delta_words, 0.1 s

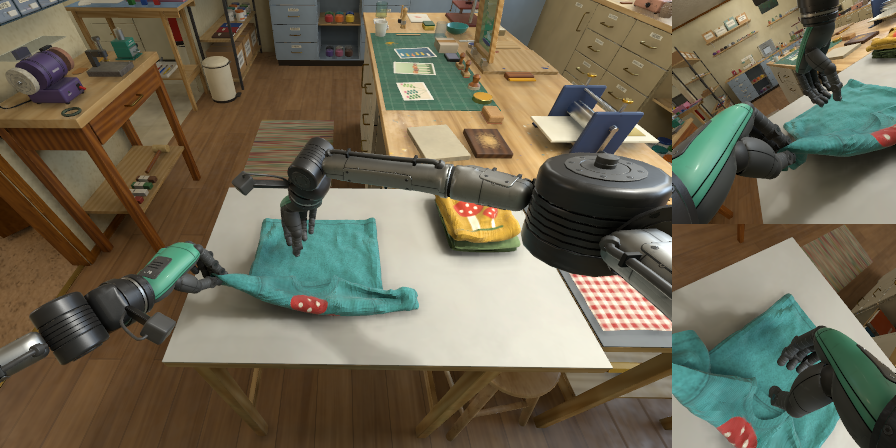R -85 489 402, -1 94 -35, -32 33 89, 31, tips 16 26 123, 21 70 125, 4 73 125, -12 75 122, -28 77 109. L -214 472 315, 31 89 34, -19 41 -89, 0, tips 16 -41 124, 22 -52 126, 4 -46 124, -13 -47 122, -28 -49 109. Base. Head 0 46. Camera 1452, 0 73 69, 100 0 0

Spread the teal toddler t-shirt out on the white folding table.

R left 6 down 2 near 4 tipnear 6 cw 1 tipleft 2 open 9t500494501i500504501m500502501r500500500l500500500 L right 0t505458474i496527487m501510494r500499500l500499500 B500500500
